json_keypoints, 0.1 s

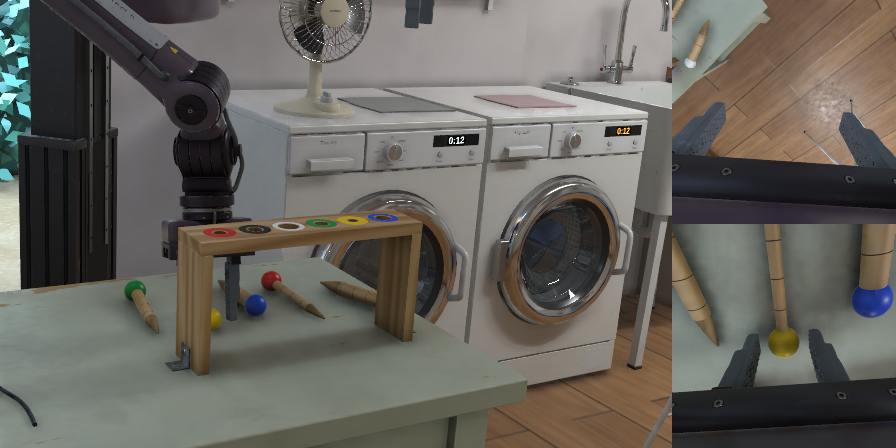R 347 -466 804, 12 -16 -98, 80 60 0, 46. L 511 -38 1169, 0 0 -100, 0 100 0, 110. Camera 793 -1623 1267, -23 94 -26, 96 26 6
{"right": {"points": [331.9, -446.7, 921.0, 320.3, -486.2, 803.5, 373.2, -446.4, 803.6]}, "left": {"points": [511.3, -37.8, 1289.5, 511.2, 27.4, 1169.6, 511.2, -102.6, 1169.3]}}

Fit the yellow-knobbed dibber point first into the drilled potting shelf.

{"right": {"points": [331.7, -446.7, 917.1, 320.5, -486.3, 799.6, 373.4, -446.5, 799.8]}, "left": {"points": [511.1, -37.4, 1289.6, 511.1, 27.7, 1169.7, 511.0, -102.3, 1169.6]}}
